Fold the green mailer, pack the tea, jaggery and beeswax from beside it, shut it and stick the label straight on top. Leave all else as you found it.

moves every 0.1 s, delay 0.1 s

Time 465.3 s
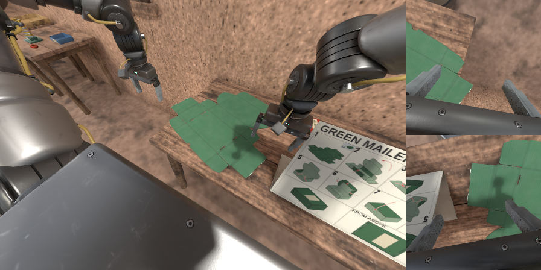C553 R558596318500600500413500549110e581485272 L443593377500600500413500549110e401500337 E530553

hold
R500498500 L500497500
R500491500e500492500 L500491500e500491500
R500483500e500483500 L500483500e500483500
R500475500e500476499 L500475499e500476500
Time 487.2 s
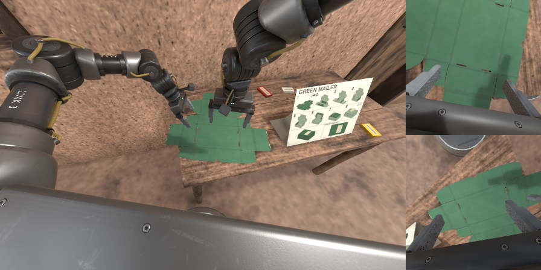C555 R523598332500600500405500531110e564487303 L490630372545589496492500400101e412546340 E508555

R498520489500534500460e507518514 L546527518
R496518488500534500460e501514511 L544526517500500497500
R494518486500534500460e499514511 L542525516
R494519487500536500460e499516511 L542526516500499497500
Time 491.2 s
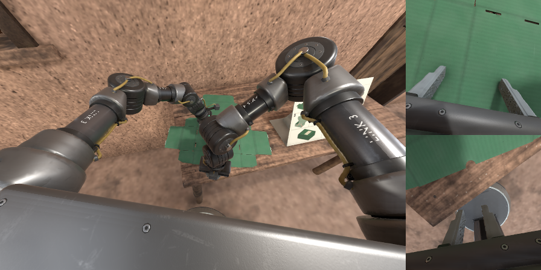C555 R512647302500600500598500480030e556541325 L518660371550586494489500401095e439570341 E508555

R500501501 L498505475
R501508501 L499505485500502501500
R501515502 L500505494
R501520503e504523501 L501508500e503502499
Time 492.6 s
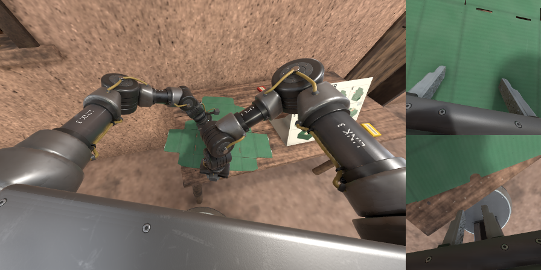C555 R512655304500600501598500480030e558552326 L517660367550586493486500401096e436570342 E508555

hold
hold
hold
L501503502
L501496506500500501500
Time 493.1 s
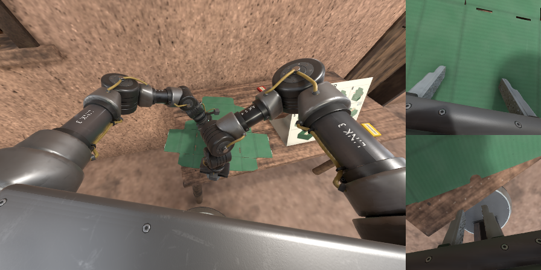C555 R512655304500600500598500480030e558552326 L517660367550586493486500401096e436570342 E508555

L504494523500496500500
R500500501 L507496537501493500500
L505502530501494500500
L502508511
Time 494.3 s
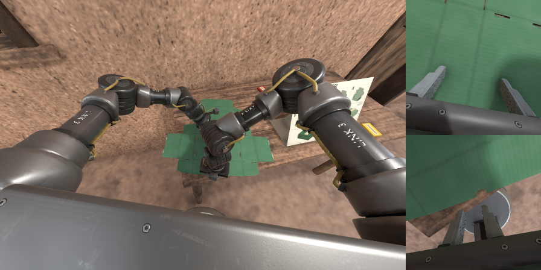C555 R512655303500600500598500481030e559552325 L516660364551586497494500400095e432570341 E508555

R510500491500495500500 L500508499
R509500492500495500500 L500511500
R506501495500496500500 L500512501
R502501499
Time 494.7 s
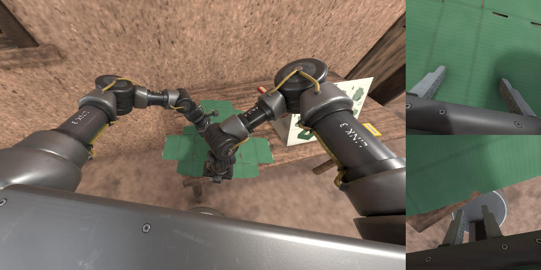C555 R516655301500600500599500488030e560552326 L516660364551586497494500400095e432571342 E508555

R501501501
hold
hold
R505511504499499500500
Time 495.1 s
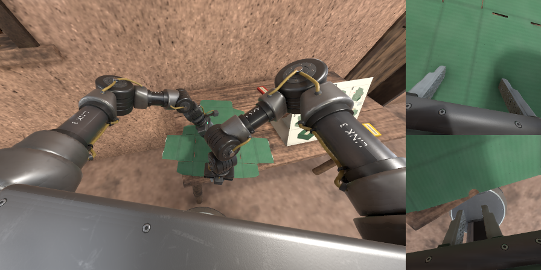C555 R516655300500600500599500489030e560552326 L516660364551586497494500400095e432571342 E508555

R509521505499498500500
R509522507499498499500
R504513509
R501506510500500499500
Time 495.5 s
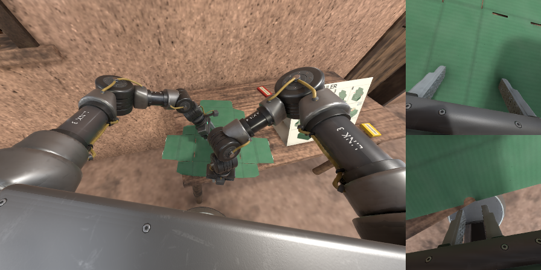C555 R518661302501600499600499491030e562557326 L516660364551586497494500400095e432571342 E508555

R500502511500500501500
R501499509500500508500
R501497508501500515500
R502496507502498513500
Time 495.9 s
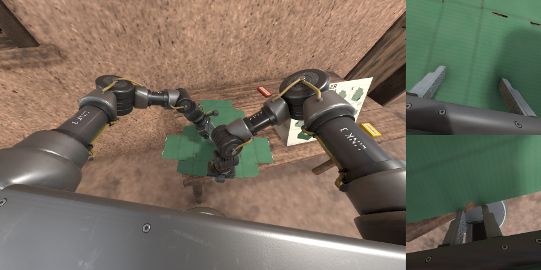C555 R519661304492600499599508492030e572558326 L517660365551586497494500400096e432571342 E508555

R502497506502495508500e520497498
R501498505502493503500e506496499
R500498504502494501500
R501497505501496500500
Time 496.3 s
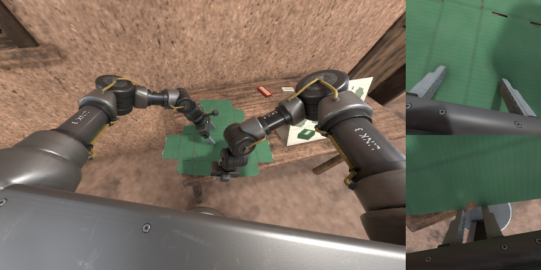C555 R519660304485599500599515500030e577558325 L516660365551586497494500400096e432571342 E508555

R500494505501498500500
R500490507504500499500
R500486510507502497500
R500483513511503493500
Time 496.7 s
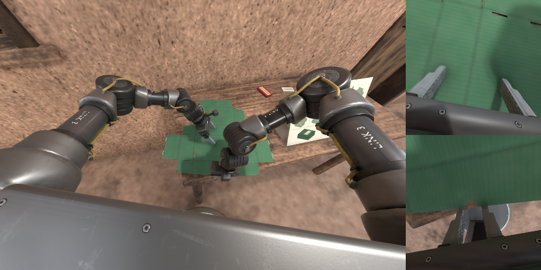C555 R519657305487599503599513500030e575555326 L516660365551586497494500400096e432571342 E508555

R500480517514503492494
R502479522514499496500
R504479526512495503487
R507482532506493511500
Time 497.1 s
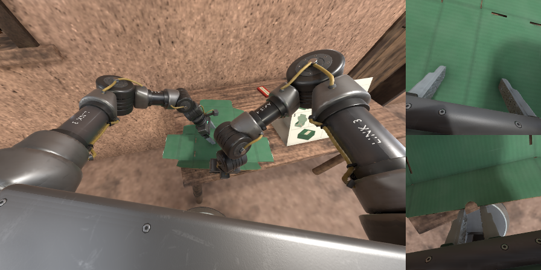C555 R520649311492598519600508502016e568546326 L517660365551586497494500400095e433571342 E508555

R508485537500493517492 L499512497
R511493542496494520500e593511481
R510500543495495522493
R510510541495497522500 L500512497
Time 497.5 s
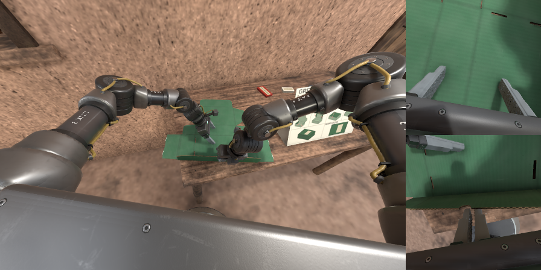C555 R522645324467593513594532509000e599549320 L516659365551586497494500400095e431571342 E508555

R509517539495498521500
R507522531497499514500
R505523524
R503521516
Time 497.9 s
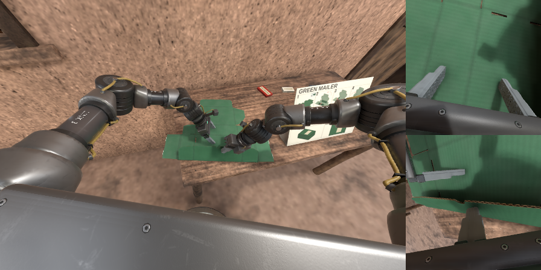C555 R525651335448585507585551510000e612560314 L516659365551586497494500400095e432571342 E508555

R503519513
R503518512
R503514509
R503502502
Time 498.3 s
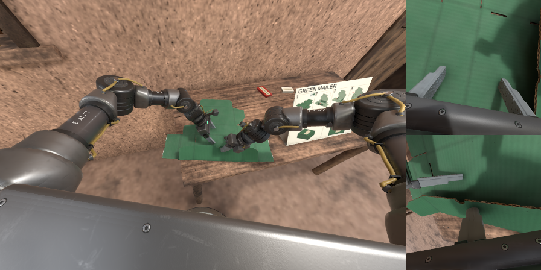C555 R525653337447585507585552510000e612562314 L516660366551586497494500400095e432571342 E508555

R501489493501502497510e499486502 L499512497
R498480479502502490509 L500512497
R497477468503502484507
R508485462499503486500
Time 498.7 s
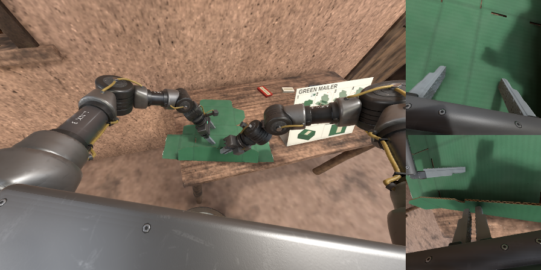C555 R524647329457590511590542509004e608554316 L516660365551586497494500400095e431571342 E508555

R523494462493505492495
R535503464489506496500
R538507468489506496500e523497489
R539514476492504494500e521500490
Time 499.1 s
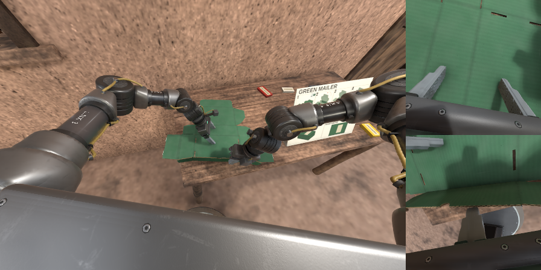C555 R535646314466594504594534498000e613550313 L516660365551586497494500400095e431571342 E508555

R540520485496501492500e517504490
R543525490498500491500e515507490
R543526493499500491500e518514488
R529517496500500494500
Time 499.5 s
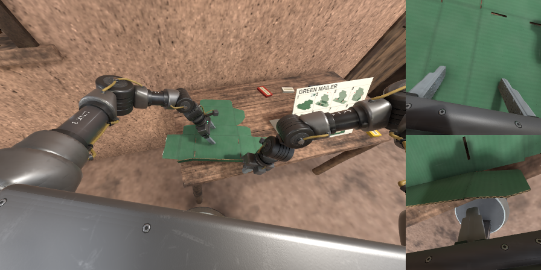C555 R552654309477597500597523496000e620553309 L516659365551586497494500400095e432571341 E508555

hold
R501501502
R499501502
hold
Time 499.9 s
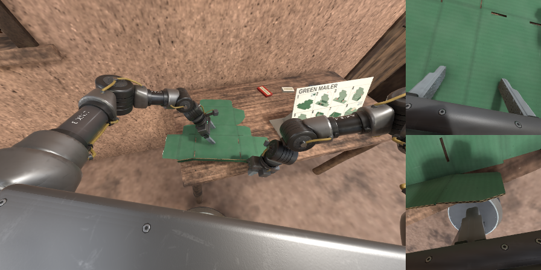C555 R555656308479598501598521496000e622554308 L517659365551586497494500400095e432571341 E508555

hold
hold
R500501501
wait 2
R515501514
R528501528500499500500
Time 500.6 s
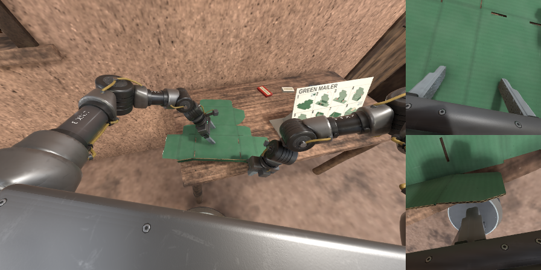C555 R555656308479598501598521496000e622555308 L516659365551586497494500400095e432571341 E508555

R529500538
R517501539
R503501541
R492501542e479496516
